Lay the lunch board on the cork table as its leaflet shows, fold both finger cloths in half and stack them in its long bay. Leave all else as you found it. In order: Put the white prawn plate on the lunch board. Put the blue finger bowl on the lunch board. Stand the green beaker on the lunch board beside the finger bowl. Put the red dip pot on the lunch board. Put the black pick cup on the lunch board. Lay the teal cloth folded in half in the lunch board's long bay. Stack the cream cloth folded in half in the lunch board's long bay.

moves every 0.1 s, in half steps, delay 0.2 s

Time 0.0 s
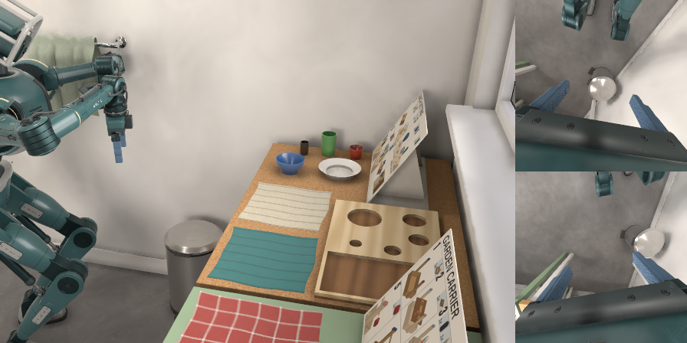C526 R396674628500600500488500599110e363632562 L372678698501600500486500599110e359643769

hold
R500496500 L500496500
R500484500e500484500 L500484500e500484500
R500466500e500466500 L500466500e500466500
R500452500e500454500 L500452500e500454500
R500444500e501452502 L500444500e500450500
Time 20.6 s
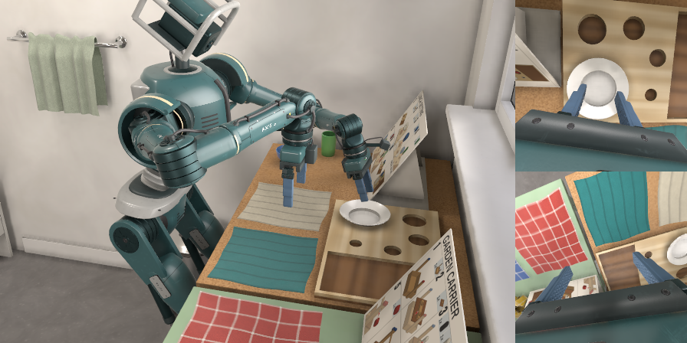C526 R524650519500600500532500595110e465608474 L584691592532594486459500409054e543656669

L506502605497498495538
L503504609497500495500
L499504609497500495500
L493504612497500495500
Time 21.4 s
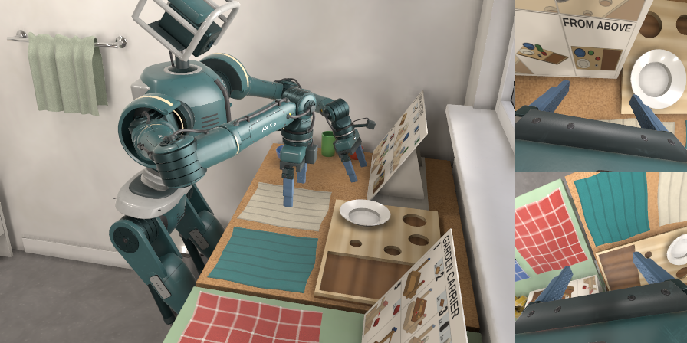C526 R524649519500600500532500595110e465608474 L584692633539591483459500409110e525649707

L456504600497500495500
L449502597497500495500
L441502594497500495500
L437502590497500495500
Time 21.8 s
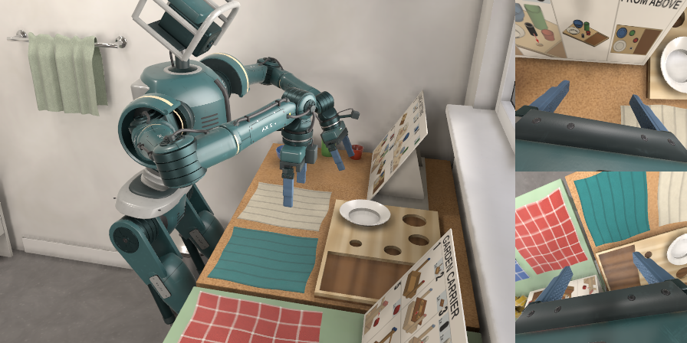C526 R524649519500600500532500595110e465608474 L577692654543588481459500409110e508632723

L429502585497498495500e420388504
L426502578497498495500e421404496
L419502574497500495500
L416502569497500495500
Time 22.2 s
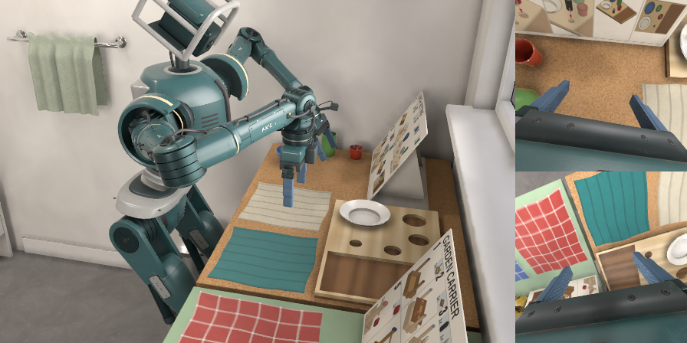C526 R524650519500600500532500595110e465608474 L563693672546586479459500409110e491607728

L415502565497500495500
L422502557497500495500
L437502544
L456502532
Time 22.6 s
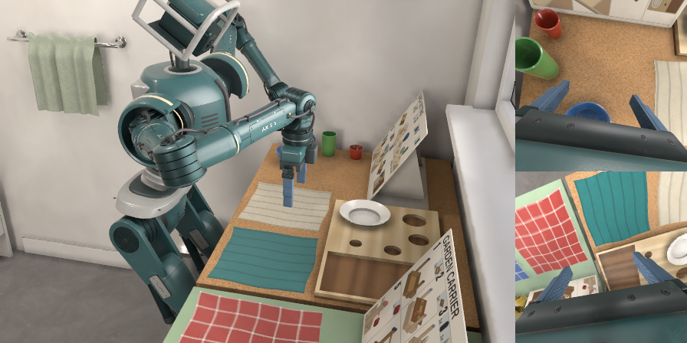C526 R524650519500600500532500595110e465608474 L546693687550584478460500409110e475592725

L477502517500500500500
hold
hold
hold
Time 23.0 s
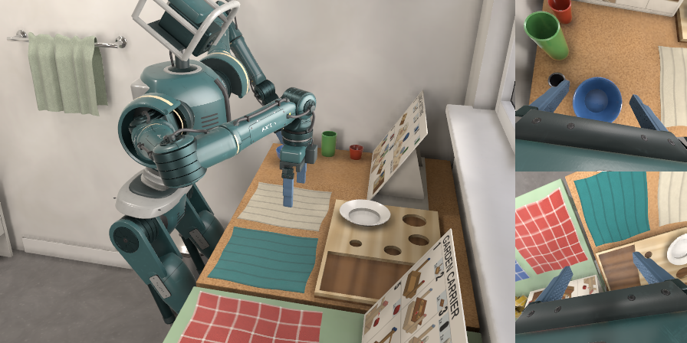C526 R524650519500600500532500595110e465608474 L536694694551583477460500409110e467587722

L497514499
L495528498
L496538497
L499540498
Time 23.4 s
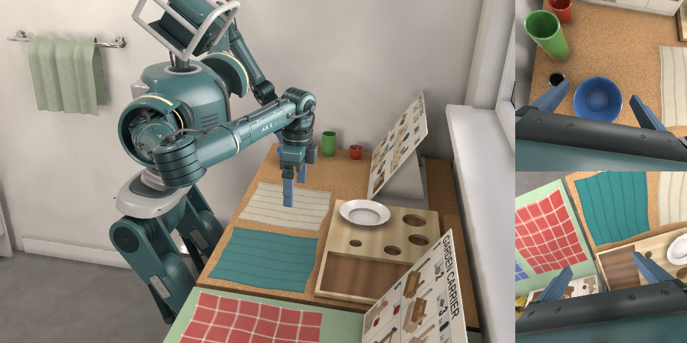C526 R524650519500600500532500595110e465608474 L536695694551583477460500409110e467588722

L499538498
L498530501
L498518501
L500506500
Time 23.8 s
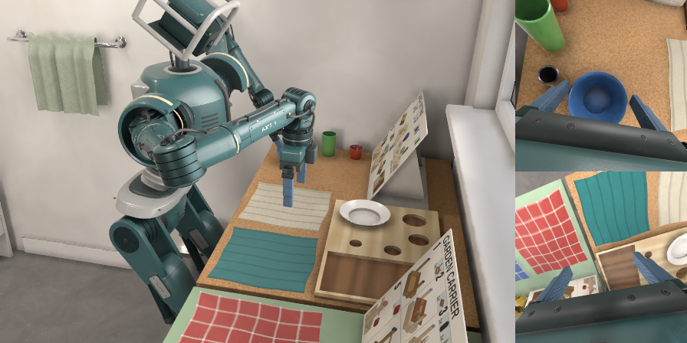C526 R524649519500600500532500595110e465608474 L536703694551583477460500409110e464599727

hold
hold
L500500500500500500460
L500500500500500500460
L500500500500500500460
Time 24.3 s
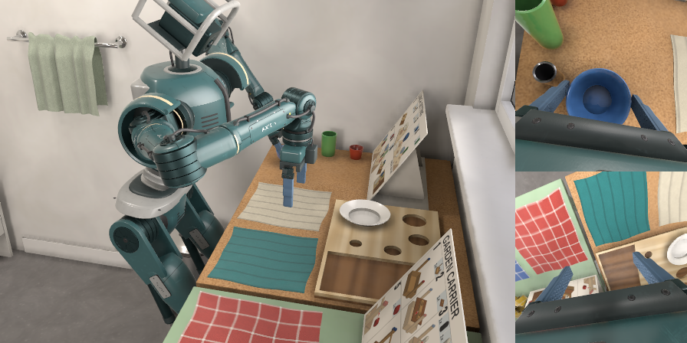C526 R524649519500600500532500595110e465608474 L535705694551583477460500409110e464602727

L500500500500500500460
L500500500500500500490
L500500500500500500490
L502488499500500500490
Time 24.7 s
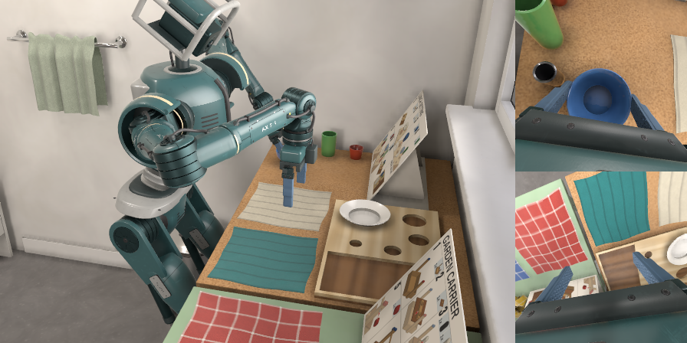C526 R524649519500600500532500595110e465608474 L535705694551583477460500409101e464602727

L503468496
L519456481500496500500
L544460454500492500500e514508504
L564472432500488500500
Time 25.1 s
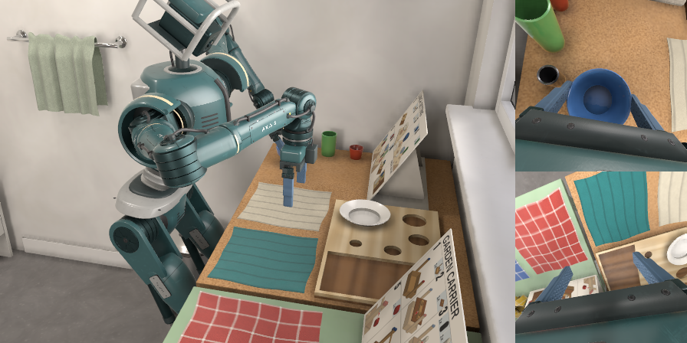C526 R524649519500600500532500595110e465608474 L536701694551583477460500408101e464599726

L576480421500486500500
L578480420500486500500
L579474418501486497500
L575468420501486497500
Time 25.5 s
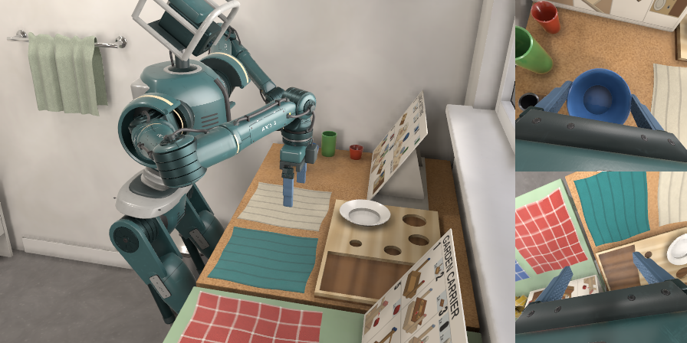C526 R524649519500600500532500595110e465608474 L549695680553583482468499405101e470607729

L574460422500486500500
L571456424500486500500
L567454422500486500500
L563458417500486500500
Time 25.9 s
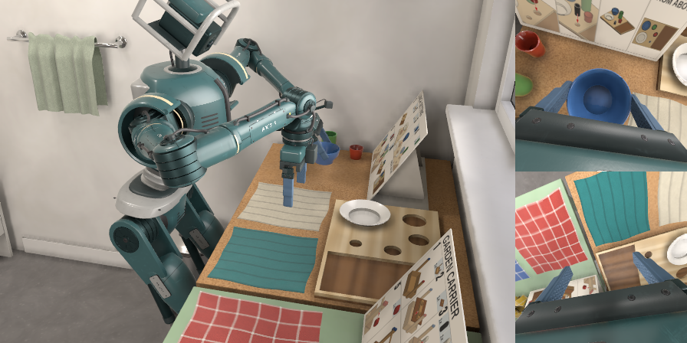C526 R524649519500600500532500595110e465608474 L565688663554583488478500402101e491620729

L559468410500486500500
L551484403501486497500
L541500397501484497500
L531516396502484499500e600532402
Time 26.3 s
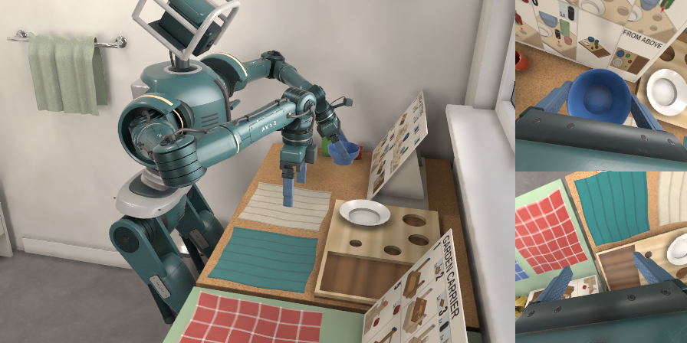C526 R524649519500600500532500595110e465608474 L578681645555583493489499401101e515629720

L525526392500486500500
L523526393499488498500
L525524392499486498500
L527522393500486500500
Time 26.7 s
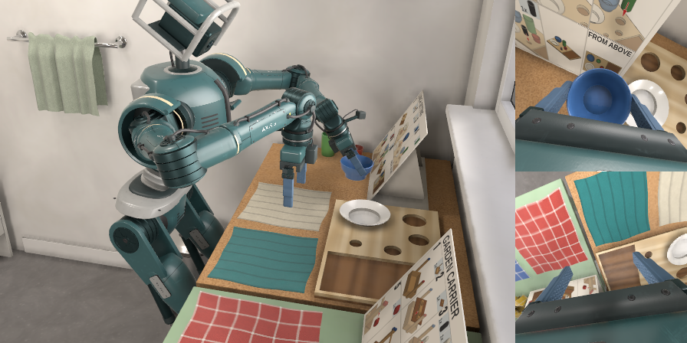C526 R524650519500600500532500595110e465608474 L584684623556583500500500400101e536636699

L530518394500486500500
L531514396500486500500
L531510400499486498500
L529508413499488498500
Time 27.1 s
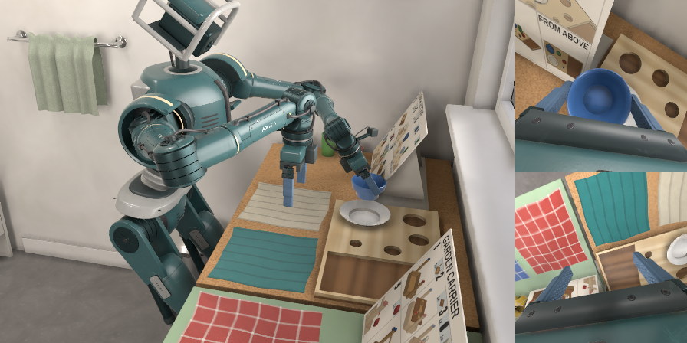C526 R524649519500600500532500595110e465608474 L590689601555583506511500401101e546642675

L524506433499492498500e505498423
L515502460500496500500e503492453
L508500485500498500500
hold
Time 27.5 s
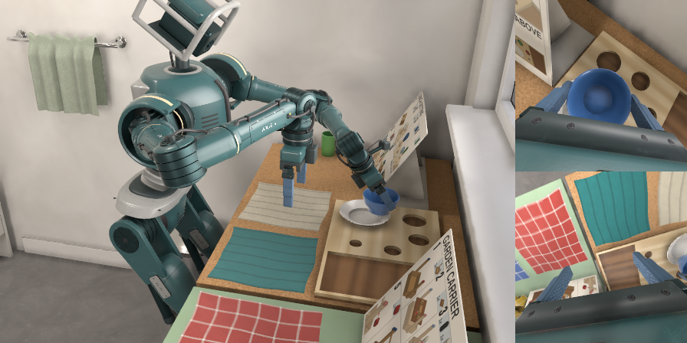C526 R524649519500600500532500595110e465608474 L596691585555583510519500402101e549644653

L501498502
hold
hold
L517500502
L537502505
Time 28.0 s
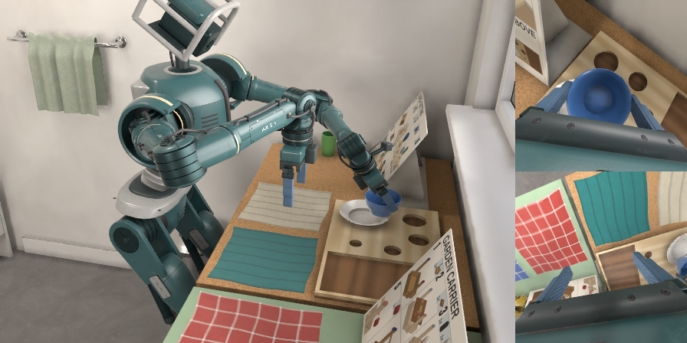C526 R524649519500600500532500595110e465608474 L596691584555583511519500402101e549643651

L563502508
L579502508
L589502510497500499500
L587506511
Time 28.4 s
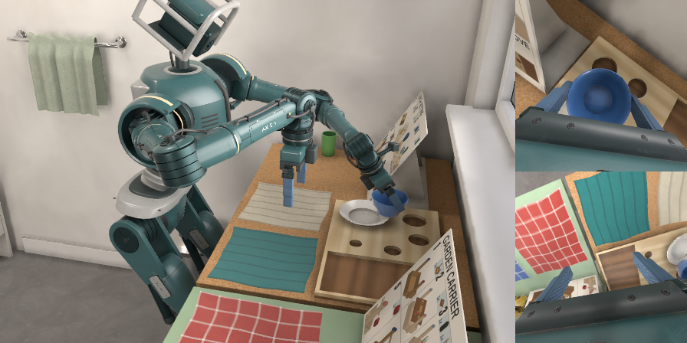C526 R524649519500600500532500595110e465608474 L603691585555583511519500402101e549643650

L568516509
L543528504
L519534501
L505536502
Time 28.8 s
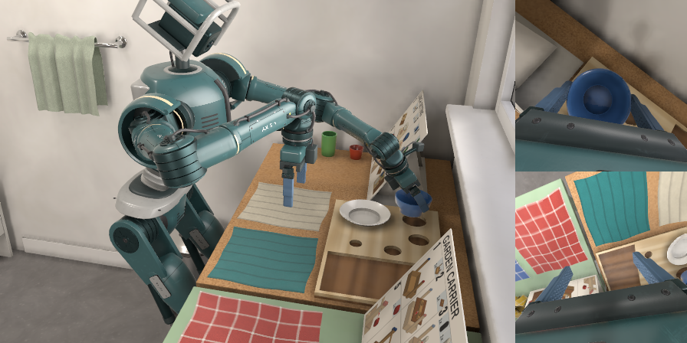C526 R524649519500600500532500595110e465608474 L620693587555583510520499402101e549641644

L500530500
L500526500
L499520498
L499518498
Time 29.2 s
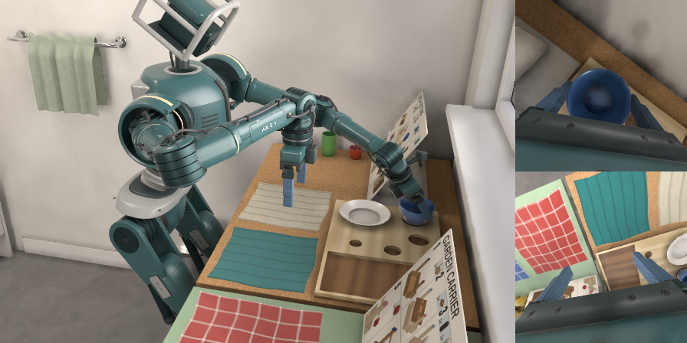C526 R524649519500600500532500595110e465608474 L623700587555583510519499402101e548644641

L500510500
hold
hold
L500508500502500499510
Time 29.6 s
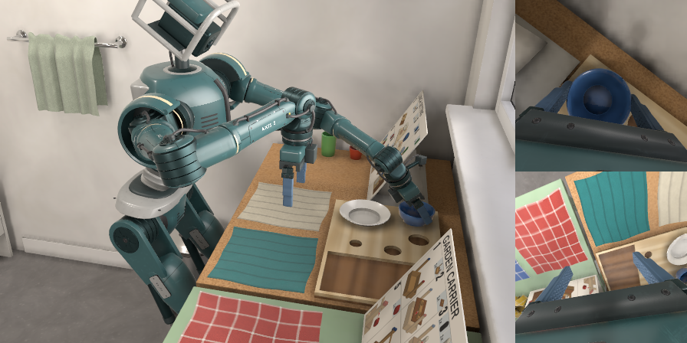C526 R524649519500600500532500595110e465608474 L623703587555583510519499402101e547646640

hold
hold
L499504498
L497492499
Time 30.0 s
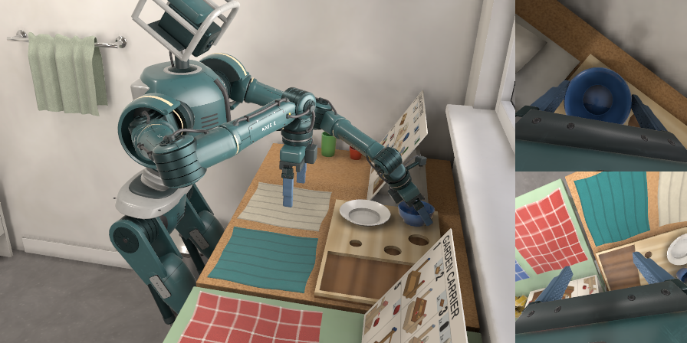C526 R524650519500600500532500595110e465608474 L623703587556582510519500402110e547646640

L495472498
L493440499
L487414500
L474400507500498500472
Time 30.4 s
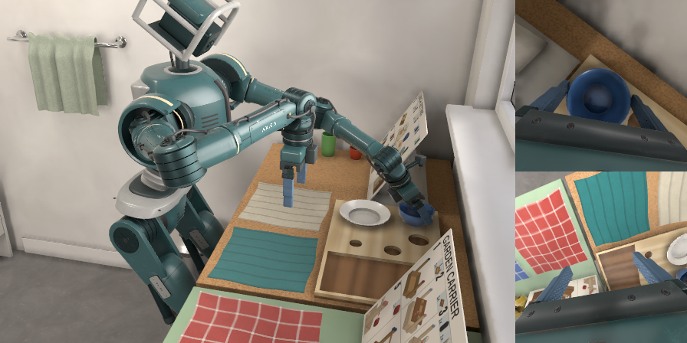C526 R524650519500600500532500595110e465608474 L622701587556582510519500402110e548645641

L457402518501494502500
L439414530501490502500
L421430539502488499500
L412444547502486499500
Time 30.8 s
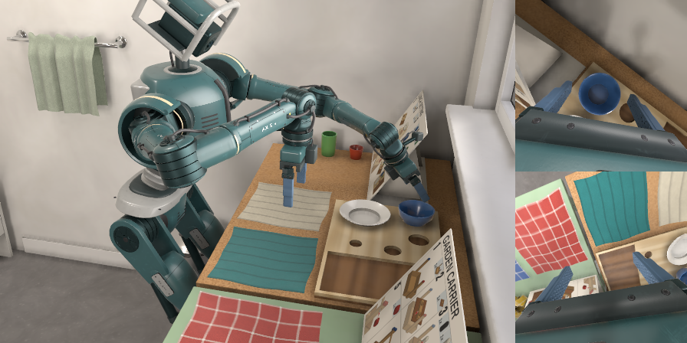C526 R524649519500600500532500595110e465608474 L617682588556582511521499402097e550637648

L409448550502484499500
L410456557503482501500e498462553
L411466567503482501500e496440561
L423484581503480501500e491438568
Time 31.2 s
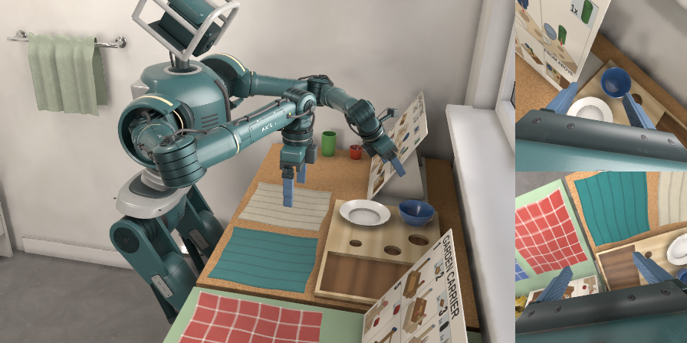C526 R524649519500600500532500595110e465608474 L600669597555582516530499404082e551633660

Re500500500 L438508596503478501500e483448575
L461532602502478499500e477462576
L483554604503478501500e474488570
L502564598503480501500e473512569
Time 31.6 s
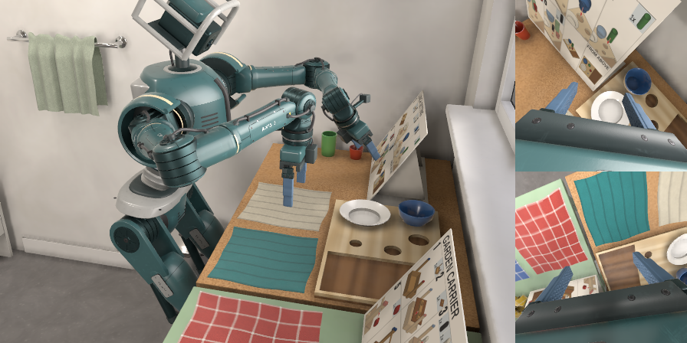C526 R524649519500600500532500595110e465607473 L584665613553581524542500409082e549622674

L514570595503482501500e473528564
L522566593502484499500e470524559
L524564596502484499500
L524550601502482499500
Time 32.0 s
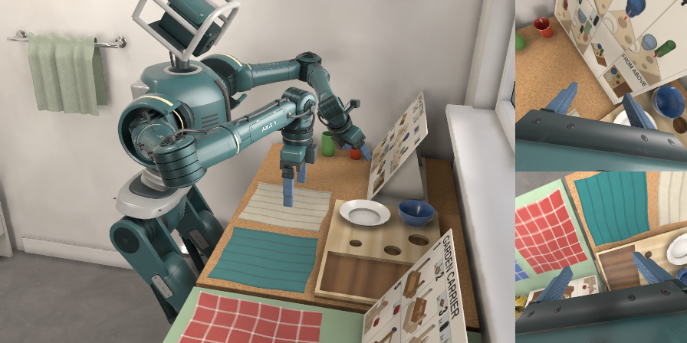C526 R524649519500600500532500595110e465608474 L583677634550580533554501416082e543623689

L522538606502482499500
L520524611501482497500
L519508614501482497500
L515494614501480497500
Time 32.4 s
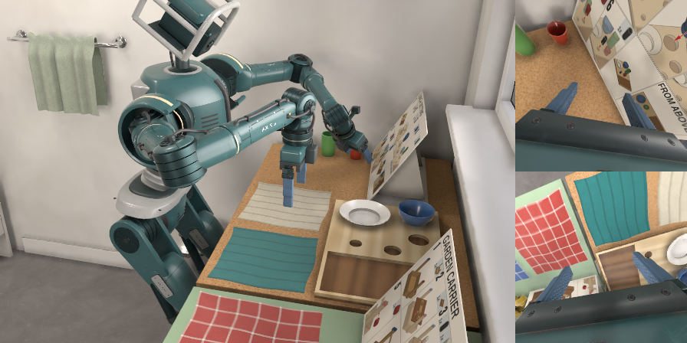C526 R524649519500600500532500595110e465608474 L588688654546580540564501423082e536627700

L508486613502478499500
L493486615502478499500
L481488614501478497500
L468490612503478496500
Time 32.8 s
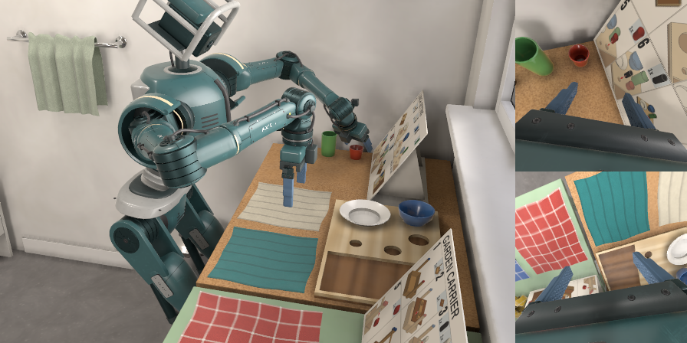C526 R524649519500600500532500595110e465608474 L591688678541579546575501433082e526627711

L459494610504476498500
L450496603502478499500
L447498596502478499500
L451498582502482499500
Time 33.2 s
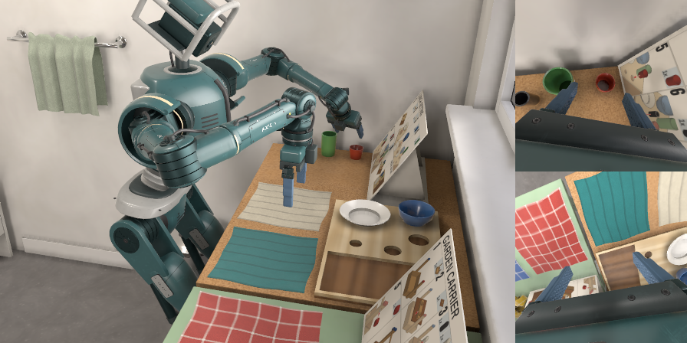C526 R524649519500600500532500595110e465608474 L585686702534578553584500446082e512626721

L462500561502486499500
L475500538502492499500
L488500515502496499500
L497500504
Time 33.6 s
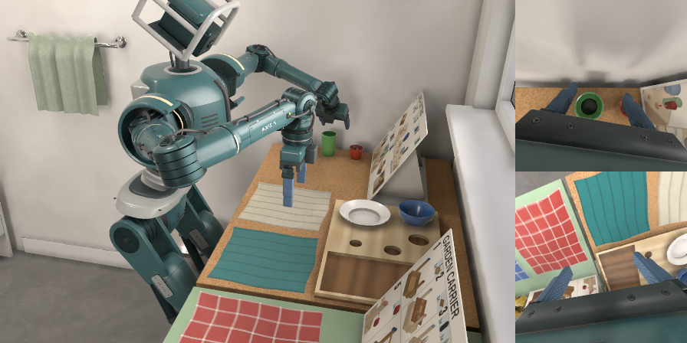C526 R524649519500600500532500595110e465608474 L576686719527577558591500458082e500625727

hold
hold
L493508486
L487518475
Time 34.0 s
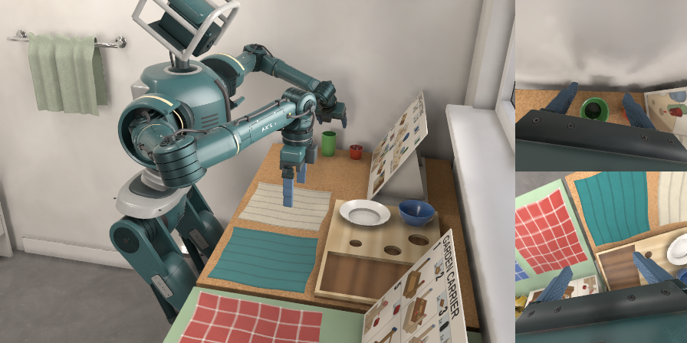C526 R524649519500600500532500595110e465608474 L574686721527576559591500459082e498625727

L489536479
L494548489
L499548498
L500536500
